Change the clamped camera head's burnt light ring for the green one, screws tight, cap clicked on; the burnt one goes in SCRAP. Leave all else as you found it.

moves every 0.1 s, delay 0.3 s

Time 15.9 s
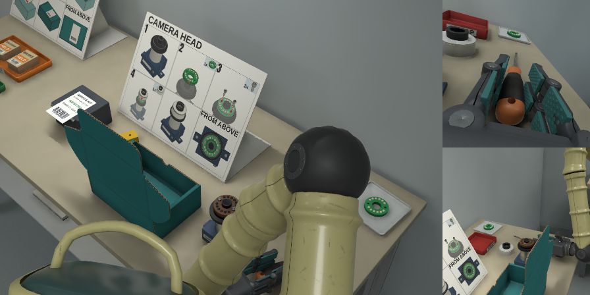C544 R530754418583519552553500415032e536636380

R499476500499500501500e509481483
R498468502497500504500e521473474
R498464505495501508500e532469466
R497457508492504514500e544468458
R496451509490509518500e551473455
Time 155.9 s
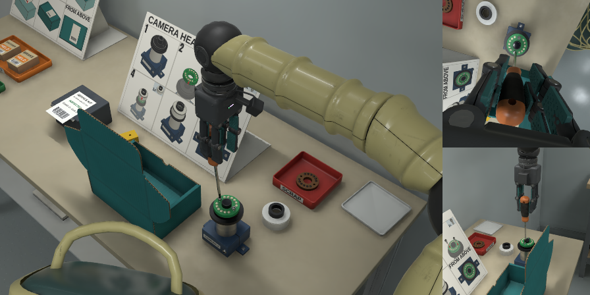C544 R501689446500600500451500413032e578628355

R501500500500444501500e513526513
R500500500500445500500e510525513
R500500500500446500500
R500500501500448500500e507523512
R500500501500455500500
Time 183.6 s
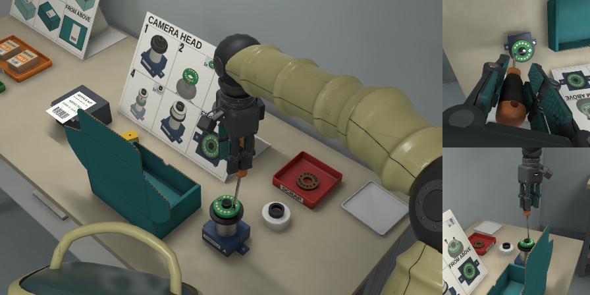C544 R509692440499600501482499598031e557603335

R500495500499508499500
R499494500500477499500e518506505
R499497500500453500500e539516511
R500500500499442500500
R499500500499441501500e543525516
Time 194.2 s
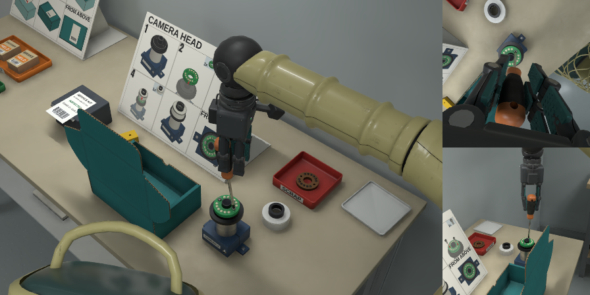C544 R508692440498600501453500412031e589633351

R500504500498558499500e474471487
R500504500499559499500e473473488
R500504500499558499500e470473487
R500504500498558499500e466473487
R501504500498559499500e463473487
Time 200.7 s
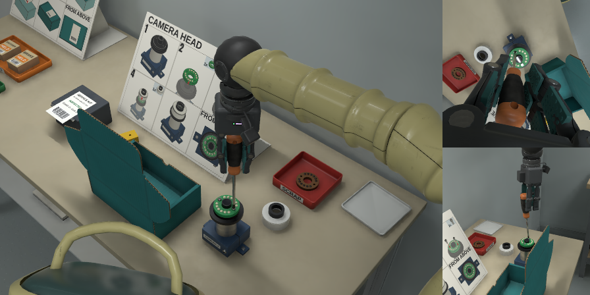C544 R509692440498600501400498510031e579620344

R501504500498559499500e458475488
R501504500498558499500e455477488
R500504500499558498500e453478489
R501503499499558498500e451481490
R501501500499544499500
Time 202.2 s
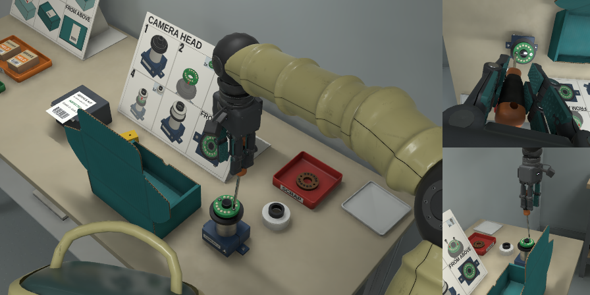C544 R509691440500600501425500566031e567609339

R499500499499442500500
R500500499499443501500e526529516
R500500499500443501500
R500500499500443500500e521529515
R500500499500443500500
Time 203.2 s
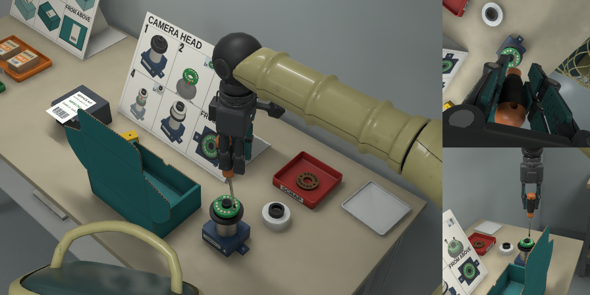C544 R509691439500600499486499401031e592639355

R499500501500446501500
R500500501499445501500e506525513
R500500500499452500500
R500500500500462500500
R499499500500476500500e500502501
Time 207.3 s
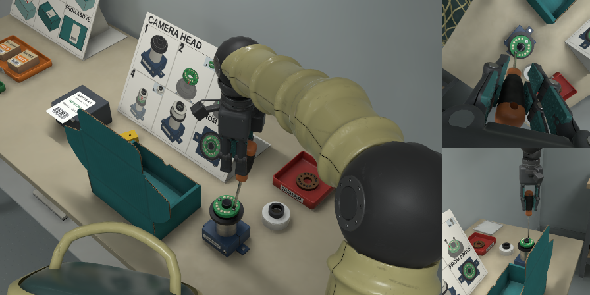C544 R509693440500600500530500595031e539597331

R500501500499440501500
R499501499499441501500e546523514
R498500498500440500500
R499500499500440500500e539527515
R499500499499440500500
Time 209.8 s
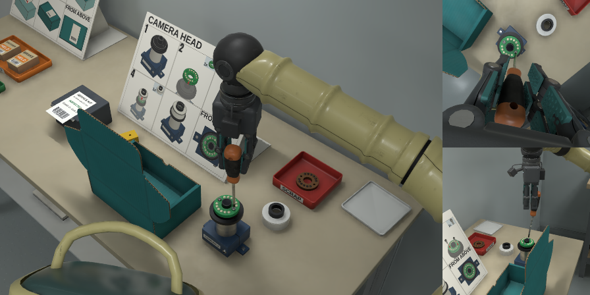C544 R510691440500600500596500470030e597655363

R500507499
hold
hold
hold
R500503500499522500500e498494498
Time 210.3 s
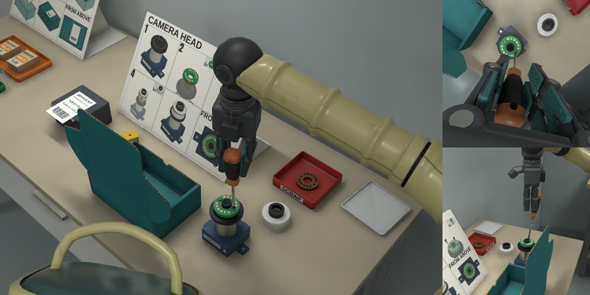C544 R509693440500600501595500470030e598656362

R500503500499544500500e496486494
R499504499499554499500e494479491
R499503499499555498500e492476490
R500503499499556498500
R500503500499556499500e489474488
R500503499499556498500e488476489
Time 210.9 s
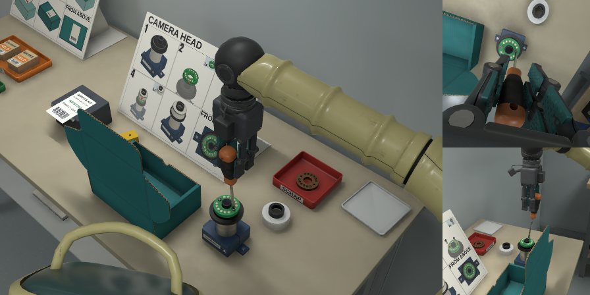C544 R509693439499600500561501421031e596648359

R500503499498557498500
R500504500498557499500e483473489
R500504499498556499500e483474489
R501504500498556499500e481474489
R500504500498556499500e478473489
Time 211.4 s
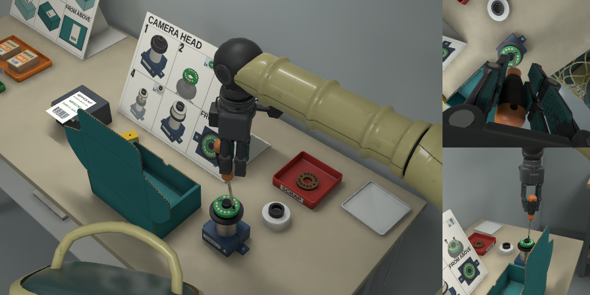C544 R509693440499600501462501407031e590634352

R500504500498556499500e475473488
R500504500498557499500e473472488
R500504500498557499500e471473488
R500504500498555499500e470474489
R500504500498537499500e477483493
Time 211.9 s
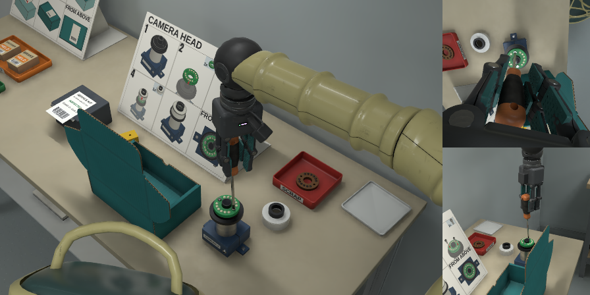C544 R508693440498600501401499484031e579620344

R500504500499516499500e489493498
hold
hold
R501497500499498499500
R501491499499493499500
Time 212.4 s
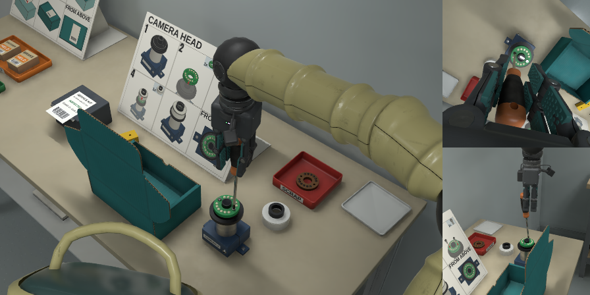C544 R508693440499600501410498545031e572613340

R503485497499485499500
R503486494499477499500e514508500
R506493491499466500500e524515503
R510501489497458500500e529521506
R510508488493456499500e523524513
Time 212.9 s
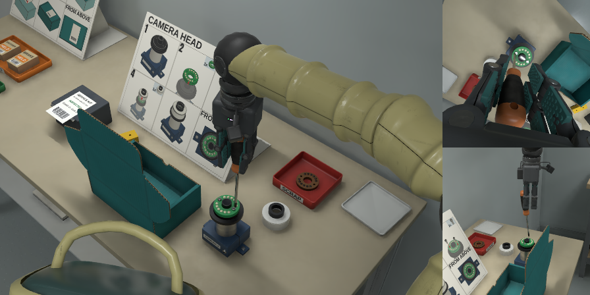C544 R509689439500600500404500530031e575614340

R509515488488456497500e513525520
R508521489484459493500e501521525
R509523490483462489500e491516527
R508524490484463486500
R508524490486463484500e469491514
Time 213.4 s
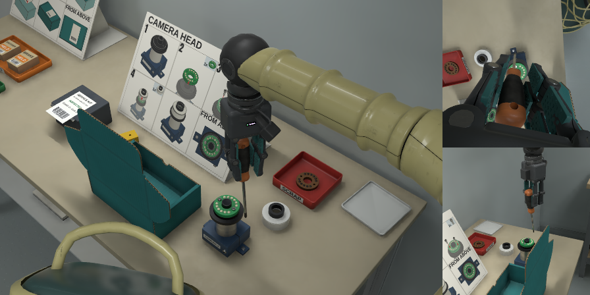C544 R514692433506599489411500455031e584626348

R509524490488463481500e455473503
R509522490491464479500e457474499
R509523491494463479500
R511524492496463479500
R510524492500464478500e483489497
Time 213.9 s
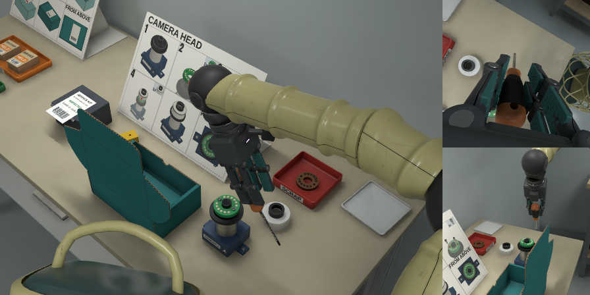C544 R519705428546587481461500408031e568621354

R508524491503464478500e485489496
R509530491505467478500e481491499
R510537491507472478500e472496508
R509544491509480479500e460505523
R507548490510488481500e451517537
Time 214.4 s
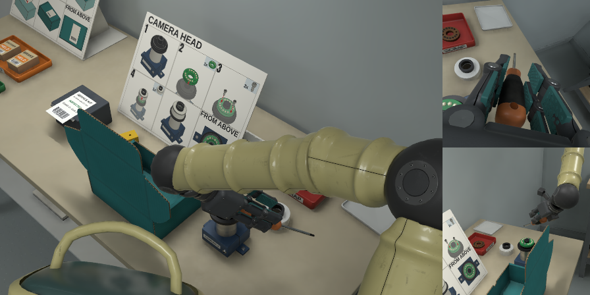C544 R524718424577560522527500404031e559616353

R507547491510495483500e450527543
R506543493508498487500e456534542
R503536495505500492500e479536536
R501529497503500496500e493531527
R502521498e496521517
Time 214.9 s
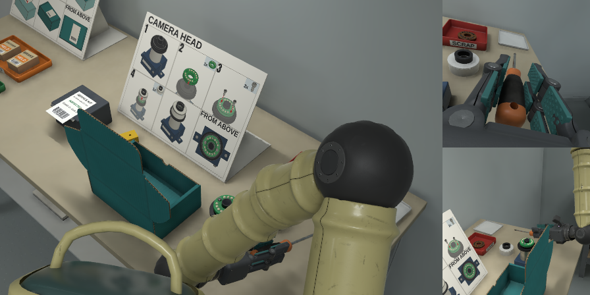C544 R528740420582528549551500414031e540622367

R500513499e496512510
R499506500e498505504
hold
hold
hold
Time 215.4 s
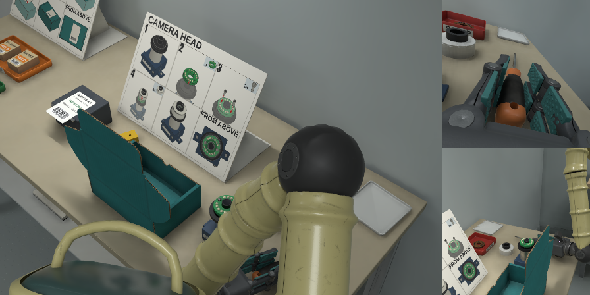C544 R529754418584519551552500414031e533636380

R501501500500500500527
hold
hold
hold
hold
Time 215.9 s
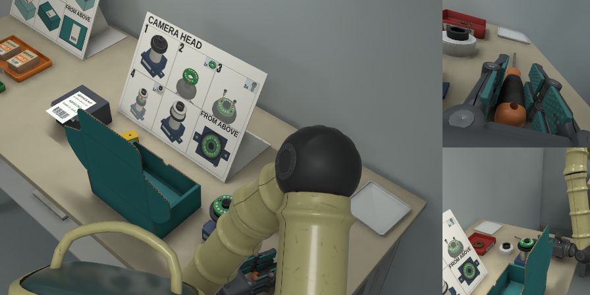C544 R529754418584519551552500414052e533636380

hold
R499496499499500503500
R498491499496500506500
R499489499492500512500
R501493500488500520500e560484472
R503496501485500525500e576490466
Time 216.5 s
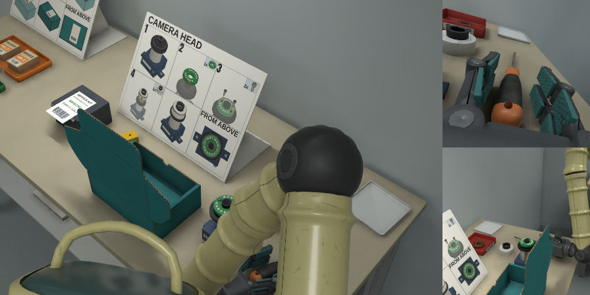C544 R529753418584522551552500414058e536634378

R504499502484500526500e579499465
R503500503484500527500e579507465
R504501503483500528500
R504502502483500529500e573523467
R503502502483500529500e569532470
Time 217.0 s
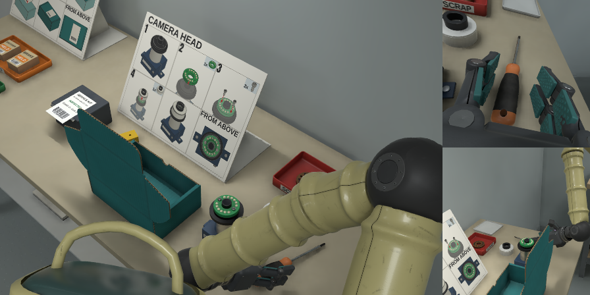C544 R530751418567563540552499414058e573630361

R502501502483500529500
R502501502483500528500e555542479
R502500502485500524500
R502501502489500519500
R500500501493500513500
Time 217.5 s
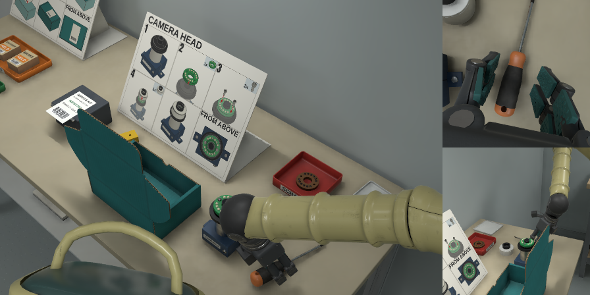C544 R531751419525596515552500414058e606646346

R499500500496500506500
hold
hold
hold
R498505500500500500492
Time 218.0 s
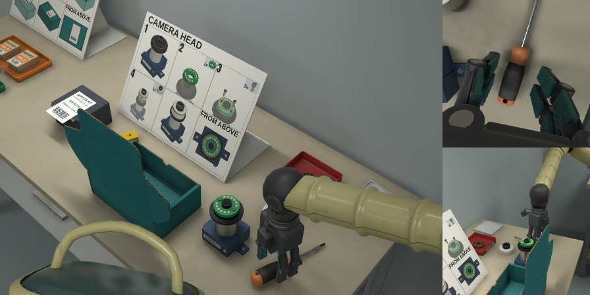C544 R532751420500600500552500415058e615655343

R497511500e501508505
R497513500
R499512500
R500507499
hold
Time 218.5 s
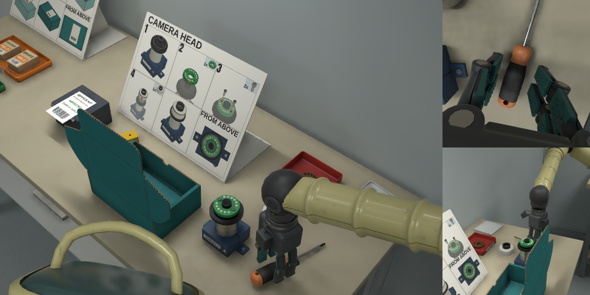C544 R531754420500600500552499415050e615658345

R500500500
hold
R499499500500500500460
R500499500500500500460
R500500500500500500460
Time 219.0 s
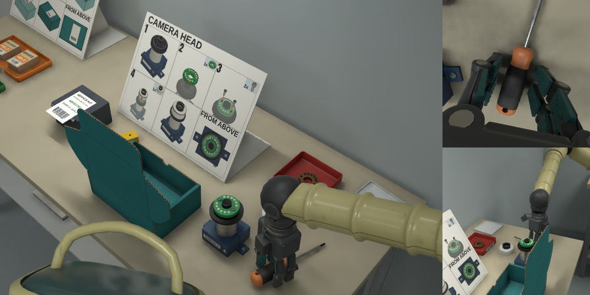C544 R531757420500600500552499415050e615658346

R500500500500500500490
R500499500500501500490
R500490500500504500490
R501481500500510500500
R505482499500525500500e498485490
R508489498500539500500e498485489
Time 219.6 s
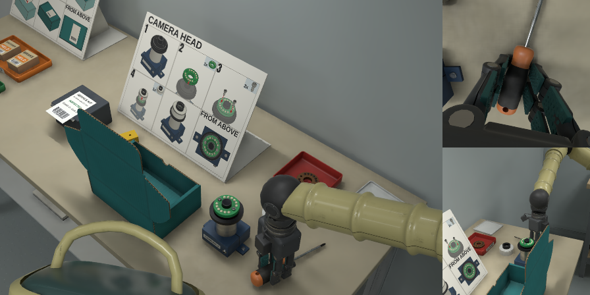C544 R531756420500600499551499414032e615657345

R510495499500547500500e495482490
R510497499500550499500e493480491
R510498498500551499500e492479491
R510498498500551499500e491479491
R510499498500551500500e490479491
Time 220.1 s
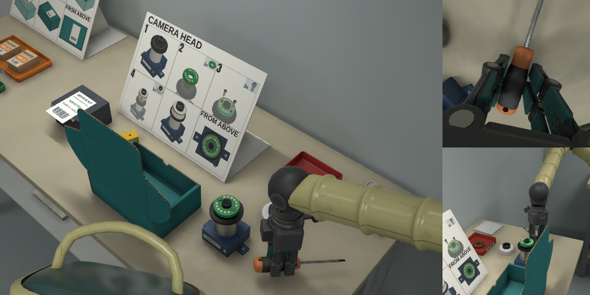C544 R534750419499600500500500400032e613650340

R510499499500551499500e488478492
R510499498500551499500e487478492
R510500498500550499500e485478493
R510500498500550500500e483477494
R511501499500551500500e482476494
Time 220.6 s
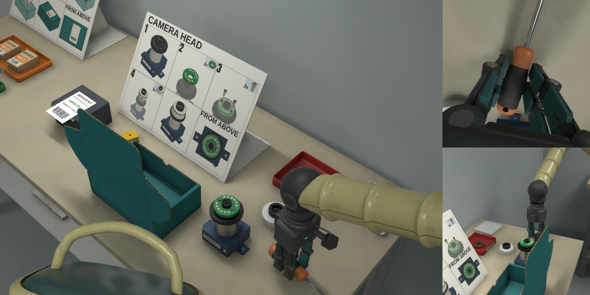C544 R540750418500600499413500450032e607637335

R511502498500551499500e480477496
R510504498500548499500e478479498
R507508499500537499500e482485502
R505513499500525500500
R503514500500513500500
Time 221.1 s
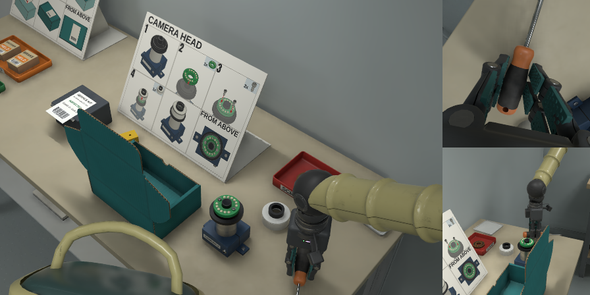C544 R546751417500600500409500541032e597625333

R501511500
R499505500
hold
hold
R500501500500500500526
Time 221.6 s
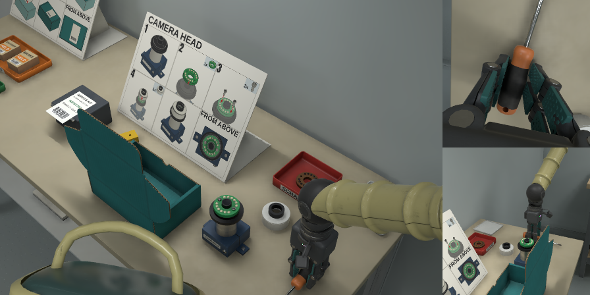C544 R548757417500600500427500568032e593623336

hold
hold
hold
R500498499
R500489500
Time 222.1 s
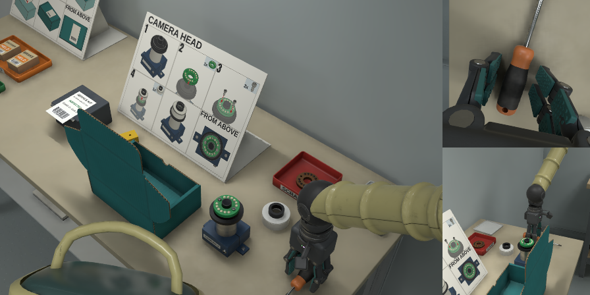C544 R548757417500600500427500568059e593624336

R499479502500499500500
R495474513500495500500e502498496
R490476526500490500500e501505507
R487482538500487500500e497511519
R484486543500484500500e494515528
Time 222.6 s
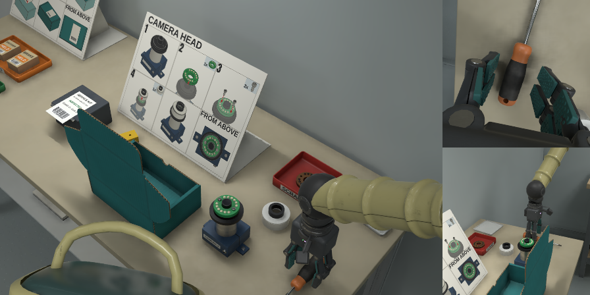C544 R547749419500600500425500566058e593622333

R483490546500483500500e492518532
R484495547500483500500e490520534
R484499545500483500500e490521534
R485501541501484500500e489520532
R488503533501488500500e490517525
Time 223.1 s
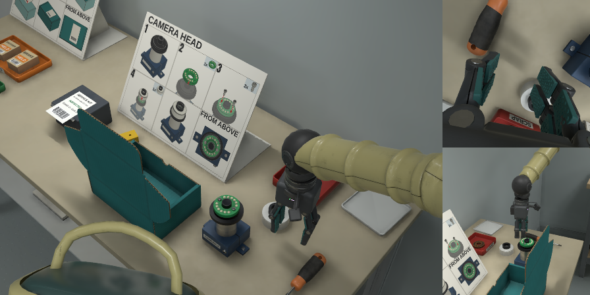C544 R540742441500600499409500542058e589630348

R492504523501492500500
R496503511501495500500
hold
hold
R500499500
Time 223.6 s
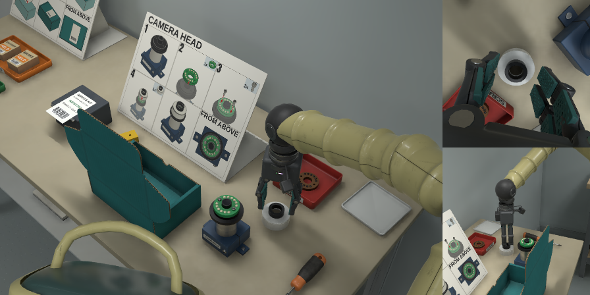C544 R535743457500600499403500523058e585638360

R500501501500501500528
R500510501
R500519500500500500500
R501524500e503511507
R501524500
